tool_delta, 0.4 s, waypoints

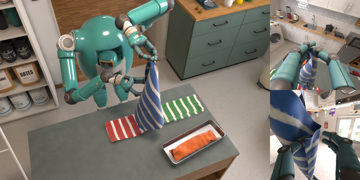R 60 942 820, 93 6 -36, 36 -1 93, 38, tips 0 -28 145, 12 27 147, -12 27 147. L 69 689 770, 56 27 -79, -78 -15 -60, 0, tips 0 -5 142, 12 -5 149, -12 -6 147. Base. Camera 2101, -1 76 66, 100 1 0

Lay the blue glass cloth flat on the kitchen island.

R500499498495501500500t500500500i500500500m500500500 L500500500t500482488i500525485m500521488
